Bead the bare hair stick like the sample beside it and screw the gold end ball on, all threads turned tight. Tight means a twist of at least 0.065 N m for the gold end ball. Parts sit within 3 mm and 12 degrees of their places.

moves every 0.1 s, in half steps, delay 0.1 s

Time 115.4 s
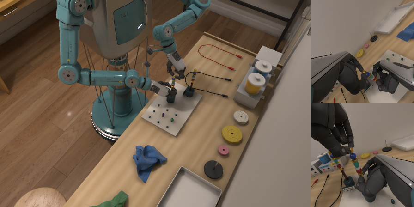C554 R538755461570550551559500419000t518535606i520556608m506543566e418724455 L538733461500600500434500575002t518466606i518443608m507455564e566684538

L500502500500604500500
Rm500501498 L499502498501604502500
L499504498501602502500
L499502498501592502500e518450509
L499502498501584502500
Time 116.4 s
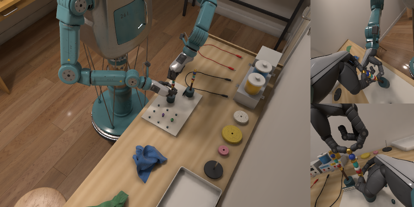C554 R538755461570550551559500419000t518535606i520555608m506544563e418724455 L537733460501600500580499561002t518466606i518443608m507455564e571675541

L496502500500602500500
L496502502500604500500
L496502502502602499500e416478404
L498502501501598497500t499493497i501506497m500500499
L500502500501570497500t500497499i501503499
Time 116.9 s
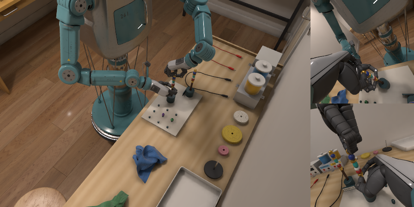C554 R538755461570550551559500419000t518535606i520555608m506544563e418724455 L536733460499600499597500474002t518466606i518443608m507455563e552673518

Rt502507497m500501499 L499500503501532497500t500501500i500499500m500500501
L502502504501508497500m500500501
Lt500502500i499498500
Lt500503501i499498500
L499500498t500504500i499496500
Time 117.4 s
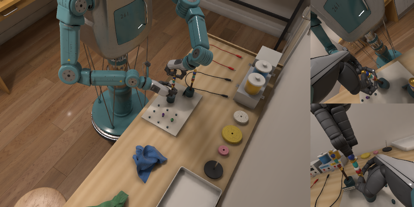C554 R538755461570550551559500419000t518535606i520555608m506545562e418724455 L536733460500600500592500461005t518468606i518441608m507455564e547672515

hold
Lt500501500
Lt500499500i500498500m500501505
L500500500500498500500m500502507
L502500499500470500500m500501508
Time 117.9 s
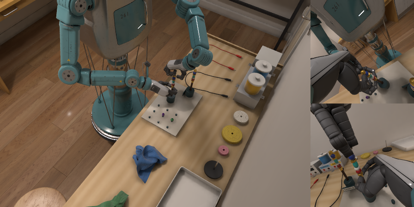C554 R538755461570550551559500419000t518535606i520555608m506545562e418724455 L536733460500600500592500461008t518470606i518437608m507456568e547672515

L502500499500432500500m499500506e581508564
L504500500500406500500t499500500
L504500500498396501500
L502500499498394501500m500500501e577500595
L502498499498394501500
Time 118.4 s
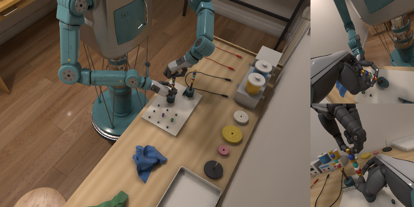C554 R538755461570550551559500419000t518535606i520555608m506545562e418724455 L537734460502600501592498538008t517470606i518436608m506456574e568674535

L503498501498402501500
L503498501496416502500e531464542
L501500502499424503500
L499500503499426503500e511482517
L499500503499426503500
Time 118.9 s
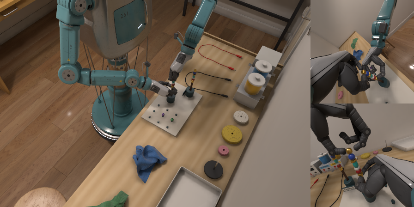C554 R538755461570550551559500419000t518535606i520555608m506545562e418724455 L538733460501600501540499592008t517470606i518436608m506457574e576667546

L501500502500426500500
L502500499500416500500
L502500499498402501500
L502498499497394499500
L501498502499392498500e459532443
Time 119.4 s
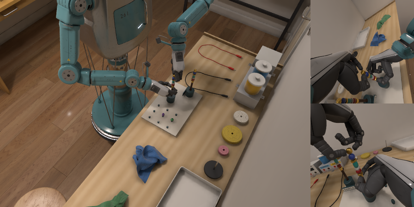C554 R538755461570550551559500419000t518535606i520555608m506545562e418724455 L538733461500600500461500592008t517470606i518436608m506457574e572675542

L501500502500392500500
L501500502502392499500
L499500503502394499500e430528431
L496502505502394499500e432502430
L497502504502424499500e453486448
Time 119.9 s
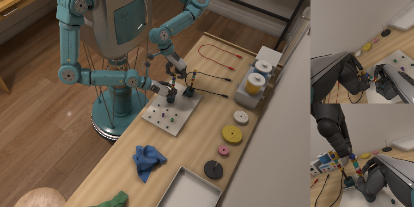C554 R538755461570550551559500419000t519535606i520555608m506545562e418724455 L538733461499600499402499520008t517470606i518436608m506457574e557681525

L498500501501466497500
L500500500502492499500
L501500502
hold
hold
L501500502t500499500i500501500
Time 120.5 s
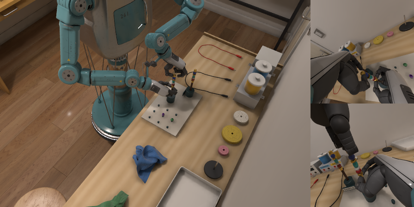C554 R538755461570550551559500419000t518535606i520555608m506545562e418724455 L538733462500600500400500505008t517470606i518436608m506457574e554680522

L500500504t500495500i500505500
Rt502507496i500492495
L500500500i500505500
Lt500503500i501506500
hold
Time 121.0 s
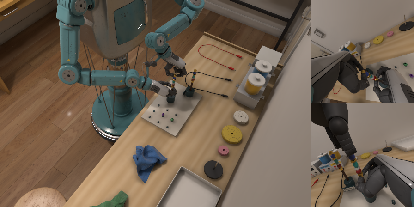C554 R538755461570550551559500419001t519534606i519555608m506545562e418724455 L538733462500600500400500505002t517467607i518441609m506457574e554680522

Lt500500498i500502498
Lt501494497i501502497m500500497
Lt501491496i501504496
L500500500500530500500t501493497m500500497e526468511
L502500499500572500500t501493497i501506497m500500497
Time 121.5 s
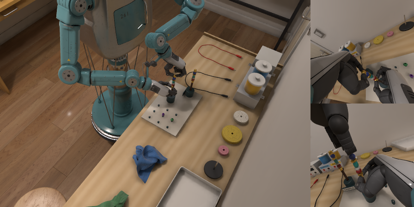C554 R538755461570550551559500419001t519534606i519555608m506545562e418724455 L538733462500600500401500513002t518466606i519443607m506457571e556677523

L504500498500598500500m500500497
L502500499500606500500m500500497
L499500498501608502500i501507497m500500497
L498502496501608502500e553470567
L498502496499608503500m500500497
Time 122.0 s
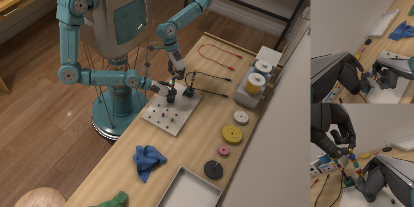C554 R538755461570550551559500419001t519534606i519555608m506545562e418724455 L538733461501600501452499588001t519466606i519443607m506456567e571669538

L499502498501608502500
L499502498501596502500m500500497e517460525
L499502498499578503500
L497502499499566503500
L499502498500564500500t499493497m500499499
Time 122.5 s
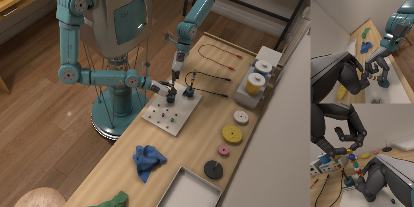C554 R538755462570550551559500419001t519534606i519555608m506545562e418724455 L537733461500600501529499596001t519466606i519443607m506456563e576660544

L499502498499562498500
L499500498500562500500e494552497
L497500499500566500500e486578494
L496502502500582500500
L496502502500598500500
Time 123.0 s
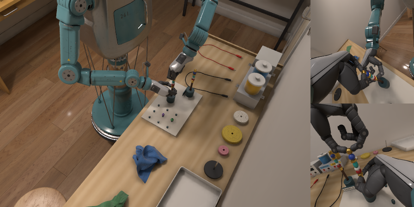C554 R538755461570550551559500419001t519534606i519555608m506545562e418724455 L537733460501600500574499568002t518466606i518443608m506455563e574669543

L496502500500606500500
L496502500500608500500
L496502502500606500500
L498502501501600497500t501495497i501505497
L498502501501566497500t500498499i500502499
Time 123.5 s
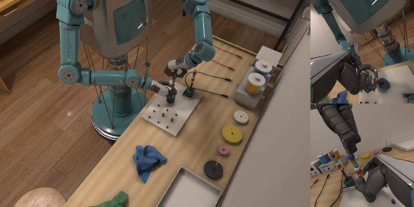C554 R538755461570550551559500419001t519534606i519555608m506545562e418724455 L536733460499600500596501472002t518466606i518443608m506455563e551673518

Lt500501500i500499500
hold
Lt500503500i500498500
L502500499t500503500i500497500
Lt500504500i500496500
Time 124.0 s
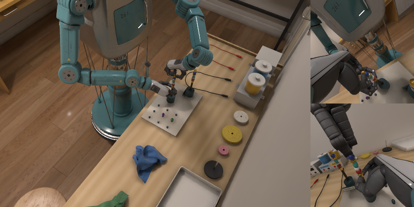C554 R538755461570550551559500419001t519534606i519555608m506545562e418724455 L536733461500600500592500461005t518469606i518441608m506455563e547673515

Lm500500501
L500500500499496498500t499500500i499497500m500501505
L502500499499462498500t500499500m500500506
L504500498500422500500m500500506e591510574
L504500500498398501500m500500506
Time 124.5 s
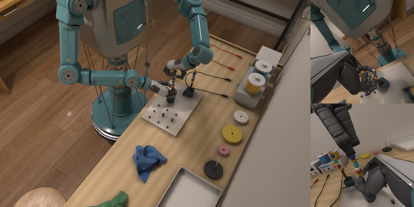C554 R538755461570550551559500419001t519534606i519555608m506545562e418724455 L536733460501600500598499479009t517470606i518437608m506456568e551673518

L503500501499392503500m500500505
L502498499499394503500m500500502e570494590
L502500499499396503500m500500502
Rt501507497 L503500501498406501500
L501500502498418501500
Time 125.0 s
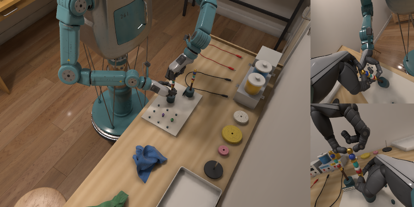C554 R538755461570550551559500419001t519534606i519555608m506545562e418724455 L538734460501600501569499572008t518470606i518436608m506456573e573671543

L499498503499424503500m500500501
L499500503501424502500e507506519
L501500502500420500500
L503500501500414500500
L502498499498404501500
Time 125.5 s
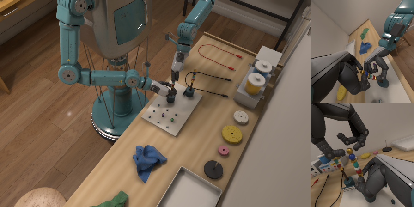C554 R538755461570550551559500419001t519534606i519555608m506545562e418724455 L538734461500600501505499600008t518470606i518436608m506457574e575672547

L502498499497396499500
L500498500499392498500
L501500502499392498500
L501500502499392498500e440532432
L499500503502392499500
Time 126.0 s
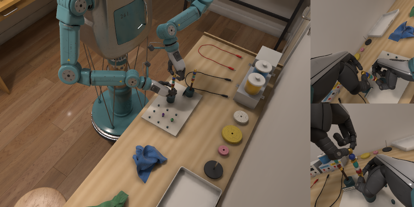C554 R538755461570550551559500419001t519534606i519555608m506545562e418724455 L538733461499600500421500562008t518470606i518436608m506457574e564682535

L497502504502392499500e431506428
L496502505502408499500e444480437
L498498501501448497500
hold
hold
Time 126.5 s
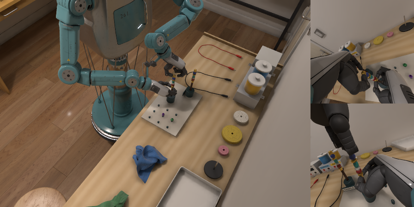C554 R538755461570550551559500419001t519534606i519555608m506545562e418724455 L537733462500600500400500504008t518470606i518436608m506457574e553682523

hold
L500502500
Lt500497500i500503500
Lt500495500i501505500
hold
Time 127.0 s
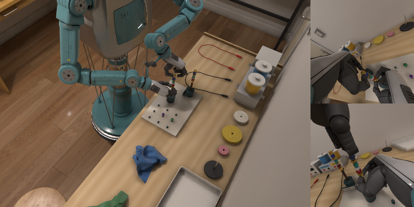C554 R538755461570550551559500419001t519534606i519555608m506545562e418724455 L537733462500600500400500505005t518468606i518438608m506457574e553682523

Lt500502500i501505500
Lt500503500i500505500
Lt500502500i500501500
Lt500497499i500502499m500500499
Lt501494497i501503497m500500497
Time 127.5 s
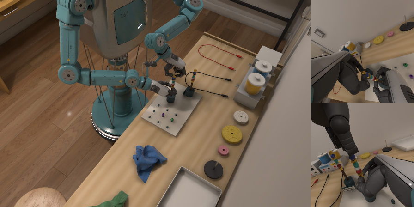C554 R538755461570550551559500419001t519534606i519555608m506545562e418724455 L538733462500600500400500505004t518469606i519443608m506456574e553682523

L500500500500506500500t501493497i501505497
L500500500500542500500i501505497m500500497
L501500497500582500500t500493498i501507497m500500497e559472544
L504500498501602502500m500500497
L502500499501606502500m500500497
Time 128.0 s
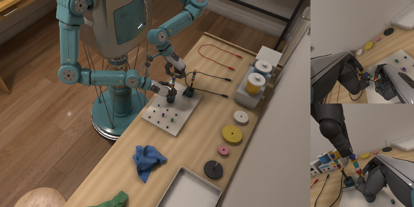C554 R538755461570550551559500419001t519534606i519555608m506545562e418724455 L538733461500600500414500551002t518466606i518443608m506456569e563677530

L499500498500608500500m500500497e562466567
L499500498500608500500
Rt500507497 L499502498501608502500t501493496m500500497
L499502498501604502500e530460541
L499502498499590503500e518446518
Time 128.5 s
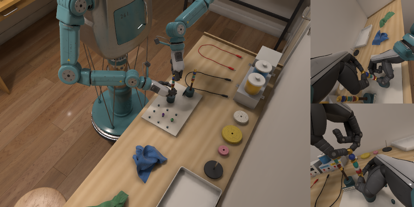C554 R538755461570550551559500419001t518534606i519555608m506545562e418724455 L538734461501600501484499599001t518466606i518443608m506456565e573671543

L499500498499576503500m500499498
L501500497501568502500
L501500497500566500500
L500500496498564501500
L496500497498564501500e489556492
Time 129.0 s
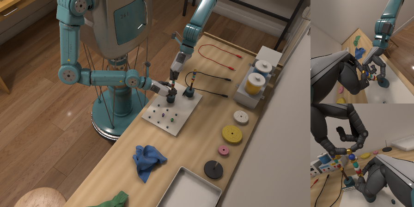C554 R538755461570550551559500419001t518534606i519555608m506545562e418724455 L538733460500600500553499585002t518466606i518443608m506455563e575663543

L496500500500576500500e476580483
L496500502500592500500
L496502502500602500500
L496502500500606500500
L496502500500608500500
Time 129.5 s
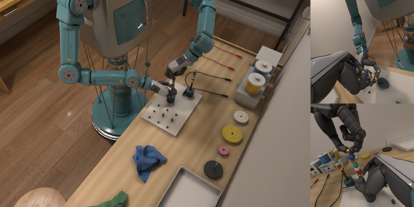C554 R538755461570550551559500419001t518534606i519555608m506545562e418724455 L537733460500600500596500529002t518466606i518443608m506455563e568675536

L498502501499606498500
L498500501499584498500t500497499i501504498
L500500500501544497500t500499500i500501500
L503500501500514496500t500501500i500499500
Lt500502500i500498500
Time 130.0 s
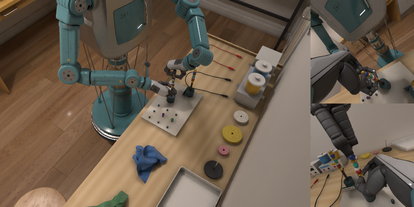C554 R538755461570550551559500419001t518534606i519555608m506545562e418724455 L536733460499600500593501462002t518466606i518442609m506455563e547673515

L502502499501500497500t500503500i500498500
Lt500503500i500497500
Lt500503500i499497500
Lt500501500i499496499m500501505
Lm500500506
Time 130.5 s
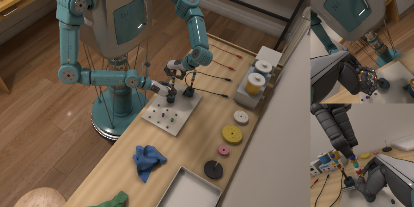C554 R538755461570550551559500419001t518534606i519555608m506545562e418724455 L536734460500600500593500462008t518470606i518438608m506456564e547673515

Lm500500507
L500500500500482500500m500500506
L502500499500442500500m500501505e573508559
L504500500500408500500i500501500m500500502
L505500502500394500500m500500502
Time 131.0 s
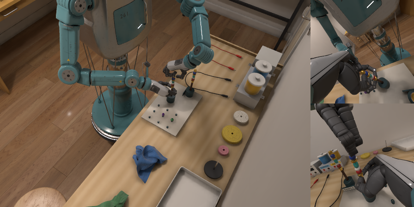C554 R538755461570550551559500419001t518534606i519555608m506545562e418724455 L537734460501600500600499497009t518470606i518436608m507457573e559674525

L502500499498394501500e579504599
L502498499498396501500
L503498501498402501500
L503498501498412501500
L501500502499420503500
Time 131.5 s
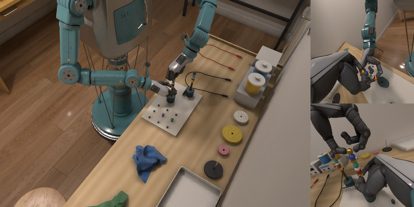C554 R538755461570550551559500419001t518534606i519555608m506545562e418724455 L538734460502600501564498577008t518470606i518437608m507456574e574672544

L500500500499424503500
L500500500498424501500e506500511
L501500502500424500500
L501500502500414500500
L503498501498402501500
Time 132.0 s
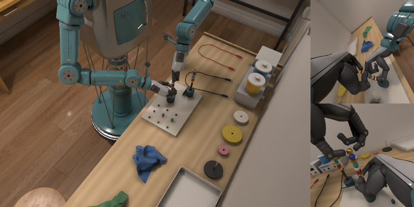C554 R538755461570550551559500419001t518534606i519555608m506545562e418724455 L538734461500600501507499600008t518470606i518437608m507456574e575671547

L502498499497396499500
L502500499499394498500
L501500502500392500500e445530434
L499500503500392500500
L499500503502394499500
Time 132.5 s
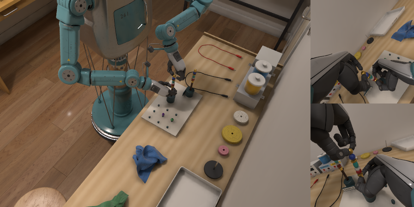C554 R538755461570550551559500419001t518534606i519555608m506545562e418724455 L538733461499600499418500557008t518470606i518437608m507456574e563682533

L497502504504394498500e432504430
L496502505502424499500e453484445
L498498501501466497500
hold
hold
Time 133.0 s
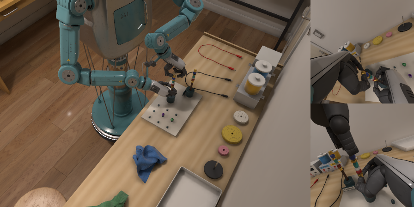C554 R538755461570550551559500419001t518534606i519555608m506545562e418724455 L537733462500600500400500507008t518470606i518437608m507456574e554682523

hold
L498502501t500497500i501503500
Lt500495500i501505500
L501500502
Lt500498500i500505500
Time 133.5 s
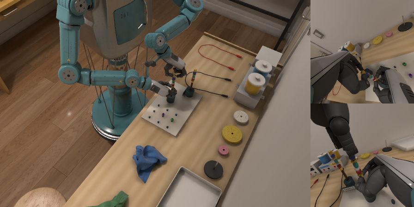C554 R538755461570550551559500419001t518534606i519555608m506545562e418724455 L537734462500600500400500507003t518467606i519441608m507456574e554682523

Lt500503500i500505500
Lt500501499i500501499
Lt500497498i501503498m500500498
Lt501493497i501504497m500500497
L500500500500506500500t501493497e505494502
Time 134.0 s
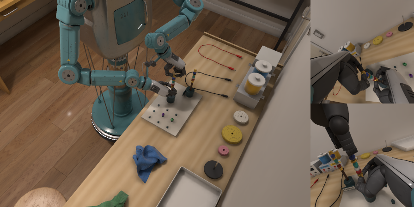C554 R538755461570550551559500419001t518534606i519555608m506545562e418724455 L537734462500600500400500507002t518467606i519443607m507456572e554682523

L499500498500542500500t501493497i501506497m500500497e535466516
L501500497500582500500t500493497i501507497m500500497
L503500501501602502500m500500497
L502502499501606502500m500500497
L501502497501608502500
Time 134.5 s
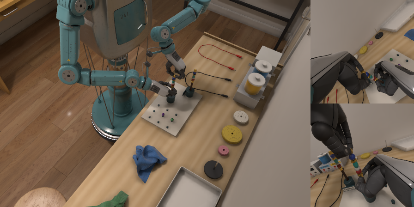C554 R538755461570550551559500419001t518534606i519555608m506545562e418724455 L538733461500600500427500568002t518466606i518443608m507456568e567675534

L498502496500608500500m500500497e549470564
L499502498500608500500
L499502498501604502500m500500497
L499502498499590503500e515462519
L499502498499576503500
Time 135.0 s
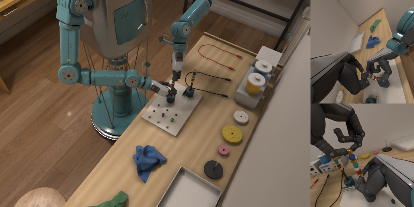C554 R538755461570550551559500419001t518534606i519555608m506545562e418724455 L537733461501600501510499599002t518466606i518443608m507456564e576666545

L499502498501568502500m500499499
L501502497500566500500
L501502497500566500500
L499502498500568500500e486560491
L496502500500578500500e475576477
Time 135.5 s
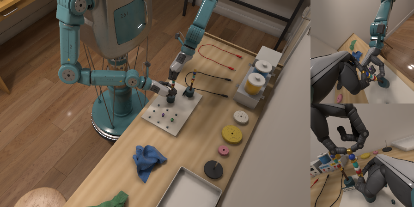C554 R538755461570550551559500419001t518534606i519555608m506545562e418724455 L537733460501600500565499576002t518466606i518443608m507455563e574668543

L496502502500594500500
L496502500500604500500
L496502500500608500500
L496502502502606499500
L496502502502604499500
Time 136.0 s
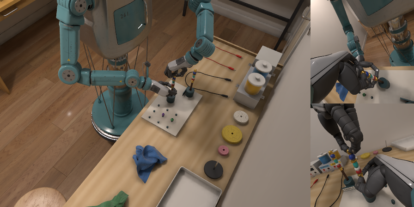C554 R538755461570550551559500419001t518534606i519555608m506545562e418724455 L536733460500600499600500496002t518466606i518443608m507455563e559675525

L498502501502582499500t500497498i501504498
L499500503501542497500t500500501i500501500
Lt500501500i500499500
Lt500502500i500498500
L500502500502500499500t500503501i500497500
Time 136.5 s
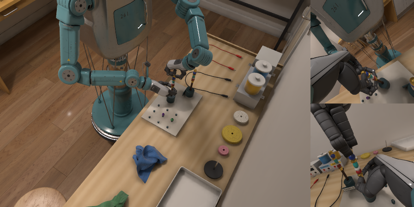C554 R538755461570550551559500419001t518534606i519555608m506545562e418724455 L536733461500600499592500460004t518467606i518442608m507455563e547673515

Lt500504501i500497500
Lt500502500i499497500
Li499497500m500501504
Lt499499499m500500506
Lm500500506
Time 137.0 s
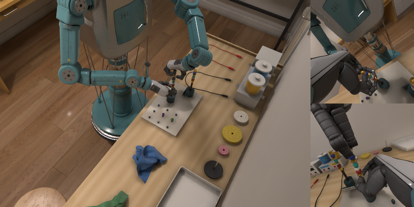C554 R538755461570550551559500419001t518534606i519555608m506545562e418724455 L536734461500600500592500460008t518470607i518437608m507456566e546673514

L500500500500478500500m500500506
L502500499500438500500m500501505e578508559
L504500498500406500500m500501504
L504500500498396501500
L502498499498394501500e579502594
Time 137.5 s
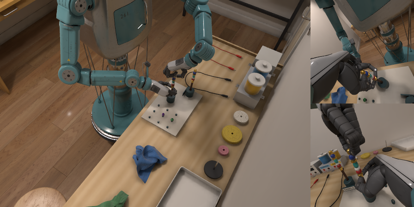C554 R538755461570550551559500419001t518534606i519555608m506545562e418724455 L537734460501600500599499516008t518469606i518437608m507457573e563675530

L502498499498394501500
L503498501499402503500
L501500502499414503500
L501500502498422501500
L499500503498426501500
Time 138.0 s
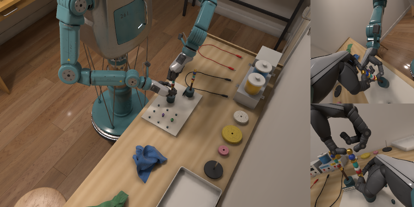C554 R538755461570550551559500419001t518534606i519555608m506545562e418724455 L538734460501600501554499584008t518469606i518437608m507457574e575670545

L499498503499426503500
L500500500501424502500
L502500499500414500500
L502498499499402498500
L503498501499396498500
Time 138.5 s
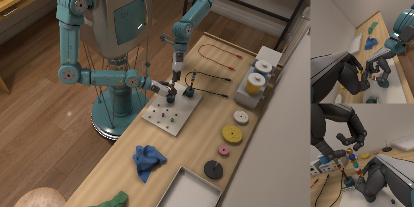C554 R538755461570550551559500419001t518534606i519555608m506545562e418724455 L537734461500600501492499600008t518469606i518437608m507457574e575672546

L503500501499394498500
L501500502500394500500
L499500503500394500500e440530432
L497500504502394499500
L497502504502400499500e434508433
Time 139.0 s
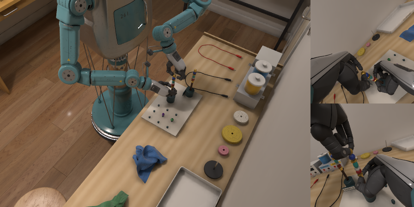C554 R538755461570550551559500419001t518534606i519555608m506545562e418724455 L538733461499600499414499551008t518469606i518437608m507457574e564682534

L497502504502434499500
L498500501501472497500
hold
hold
L501500502e505488497
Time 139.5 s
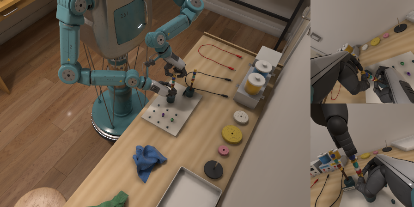C554 R538755461570550551559500419001t518534606i519555608m506545562e418724455 L537734462500600500401500514008t518469606i518437608m507457574e554683524

Lt500497500i500503499e507484496
L501500502t500495500i501506499
hold
Lt500501500i501505500
Li500500501
